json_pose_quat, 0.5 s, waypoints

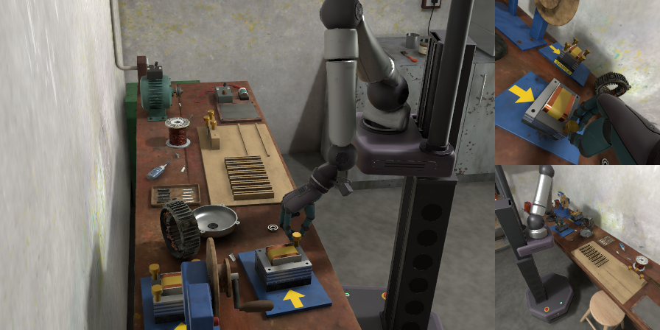R 314 327 110, 1 0 -100, 96 29 1, 11, tips 15 32 123, 23 62 126, 5 54 123, -10 43 56, -22 42 51. Base. Camera 387 1650 994, 4 -89 -46, -100 -5 2
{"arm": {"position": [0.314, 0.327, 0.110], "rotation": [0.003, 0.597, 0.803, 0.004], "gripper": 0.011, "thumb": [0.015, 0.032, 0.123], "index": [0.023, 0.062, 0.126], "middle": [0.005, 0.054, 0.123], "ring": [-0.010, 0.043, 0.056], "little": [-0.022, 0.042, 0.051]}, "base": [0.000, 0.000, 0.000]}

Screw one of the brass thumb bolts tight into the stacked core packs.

{"arm": {"position": [0.313, 0.328, 0.111], "rotation": [0.003, 0.596, 0.803, 0.003], "gripper": 0.000, "thumb": [0.026, 0.055, 0.113], "index": [0.020, 0.044, 0.118], "middle": [0.005, 0.049, 0.120], "little": [-0.021, 0.041, 0.052]}}
